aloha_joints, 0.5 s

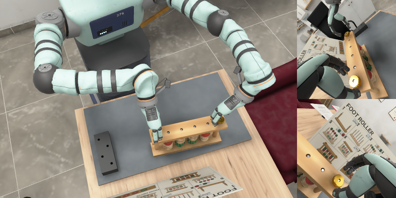R joints 114 42 -83 88 98 -100 118, 623 -49 188, 0 0 -100, 97 -25 0, 46, tips 12 10 104, 18 69 105, 3 68 105. L joints 98 43 -55 40 143 -103 -32, 680 176 187, 0 0 -100, -14 99 0, 45, tips 13 -10 104, 18 -68 105, 3 -68 105. Torso joints 152. Camera 990 -202 1077, -47 18 -86, 43 90 -5
[1.710, 0.758, -0.961, 0.695, 2.503, -1.806, -0.550, 0.56, 0.013, -0.010, 0.104, 0.018, -0.068, 0.105, 0.003, -0.068, 0.105, 1.985, 0.739, -1.442, 1.544, 1.717, -1.745, 2.063, 0.57, 0.012, 0.010, 0.104, 0.018, 0.069, 0.105, 0.003, 0.068, 0.105, 0.152]

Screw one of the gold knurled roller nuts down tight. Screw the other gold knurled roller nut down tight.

[1.661, 0.868, -1.047, 0.928, 2.409, -1.545, -0.425, 0.48, 0.013, -0.015, 0.104, 0.018, -0.064, 0.105, 0.003, -0.064, 0.105, 1.907, 0.778, -1.390, 1.587, 1.620, -1.625, 1.853, 0.48, 0.013, 0.015, 0.104, 0.018, 0.065, 0.105, 0.003, 0.064, 0.105, 0.152]
